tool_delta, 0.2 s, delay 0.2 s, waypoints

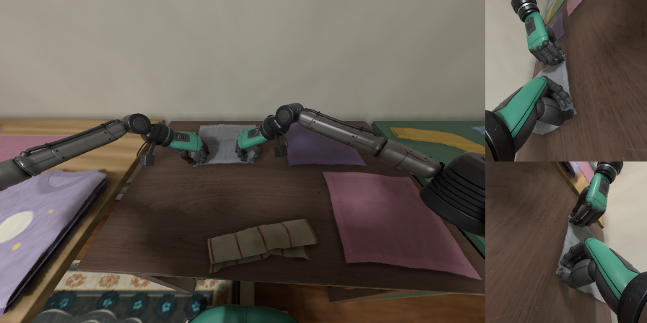R 9 409 404, 0 98 18, -99 -2 14, 13, tips 15 31 124, 21 59 125, 4 59 125, -12 62 121, -27 61 109. L -171 409 396, 0 98 19, -97 5 -26, 11, tips 14 -32 125, 21 -59 126, 4 -57 126, -13 -61 121, -28 -61 109. Base. Head 3 32. Camera 1196, -2 72 69, 100 3 0

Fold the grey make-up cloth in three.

R500504503501500500487t500507500i500491500m500491500r500494500l500491500 L501498503500500501489t501491500i500509500m500510500r500507500l500508500 B500500500 E499500
